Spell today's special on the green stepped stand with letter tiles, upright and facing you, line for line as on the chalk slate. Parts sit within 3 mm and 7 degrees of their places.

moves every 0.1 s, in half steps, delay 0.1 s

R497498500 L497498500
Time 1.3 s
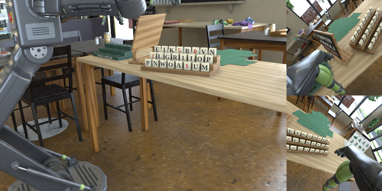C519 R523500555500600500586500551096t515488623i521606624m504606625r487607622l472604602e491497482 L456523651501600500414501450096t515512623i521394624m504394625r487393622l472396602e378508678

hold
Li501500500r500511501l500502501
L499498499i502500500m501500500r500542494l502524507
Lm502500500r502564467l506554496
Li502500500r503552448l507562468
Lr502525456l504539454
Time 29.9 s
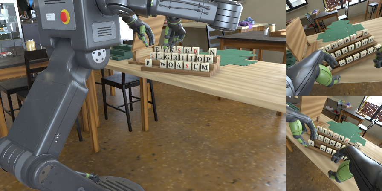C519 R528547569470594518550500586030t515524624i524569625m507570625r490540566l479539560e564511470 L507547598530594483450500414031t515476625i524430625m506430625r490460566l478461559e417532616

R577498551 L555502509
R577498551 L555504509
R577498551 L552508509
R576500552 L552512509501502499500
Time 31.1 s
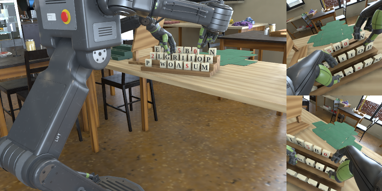C519 R571553598469593518551501586030t515524624i524569625m507570625r490540566l479539560e563513492 L534559604529594483449500414031t515476625i524430625m506430625r490460566l478461559e435533608

L497498500
L497498500
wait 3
R494496500 L496496501
hold
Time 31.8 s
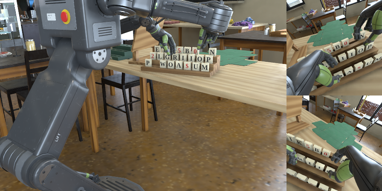C519 R571554598469593518551500586030t515524624i524569625m507570625r490540566l479539560e563513492 L534560603530594483449501414031t515476625i524430625m506430625r490460566l478461559e434533608

R496498501
hold
hold
R500518500t500505500i500496500m500495500 L499518501t500494500i500504500m500505500
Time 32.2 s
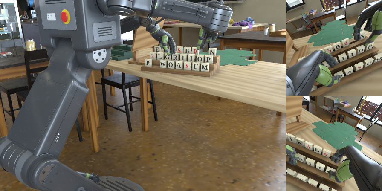C519 R571554598469594518551500586030t515524624i524569625m507570625r490540566l479539560e563513492 L534560604530594483449501414031t515476625i524430625m506430625r490460566l478461559e434533609

R501538499500500497500 L499538501
R501544499t500505500i500496500m500495500 L499544499t500494500i500504500
R500538500t500505500i500496500m500495500 L499538499t500495500i500504500m500505500
R497528500t500504500i500496500m500495500 L496528498t500495500i500504500m500505500
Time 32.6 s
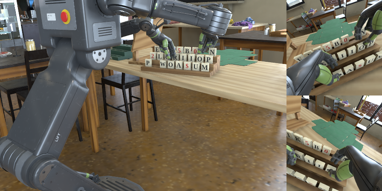C519 R571561598470594518551500586022t515529624i524565625m507565625r490540566l479539560e562516492 L534566604530594483449501414021t515471625i524434625m506435625r490460566l478461559e433536607

R496518498t500504500i500496500m500495500 L496518498t500495500i500504500m500505500
Rt500505500i500496500m500495500 L497508500t500495500i500504500m500505500
Rt500505500i500496500m500495500 Lt500495500i500504500m500505500
Rt500505500i500495500m500497500 Lt500499500i500504500m501500500
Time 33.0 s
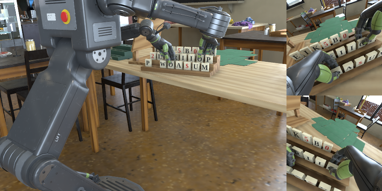C519 R571565598470594518551500586012t515533625i524560625m507559626r490540566l479539560e561518492 L534571604530594483449501414011t515465625i524439625m506440625r490460566l478461559e432538606

Rt500500499i500495500m500500499 Lt500500499i500505500m500499499
R499490501t500506498i499498499m499496498 L497490500t501491497i499502499m500504498
R497480500t501514495i499496498m499493497r500501498l500501498 L497480500t501483494i499505498m499508497r500500497l501499498
R497464500t502521493i498494497m499490496r500500497l501500497 L497464500t502478492i498507497m499510496
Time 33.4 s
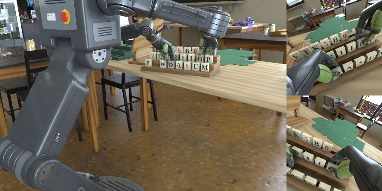C519 R572565598470594518551500586009t515533625i524557626m507558625r490540566l479539560e561518492 L534571604530594483449501414009t515466625i524442626m506441625r490460566l478461559e433538606

R496452498i498492497 L497452500t502480493r500500497l501499497
R496442498r500500497l501500497 L497442500i499509497m500510496r500500497e512472513
R492436500r500500497 L497436500r500500497l500500498e511468515
R469434496500504500500l500500498 L487428504500506500500r500500497l500500498e499468520
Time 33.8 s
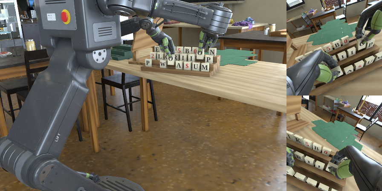C519 R572556598471594518551499586007t515536624i523558625m506557626r490540563l479539557e562514491 L534562604530594483449501414007t515463624i523441625m506441625r490460562l479460556e434534608

R439436491500510500500r500500497l500500498 L473426509499510501500e486468526
R413450488499514499500 L451434518499512501500t501482493r500499497l500499498e464474531
R396466488499514499500r500501497l500501498 L433446525500514500500e444480533
R390478488500514500500 L421460530499514499500e430484533
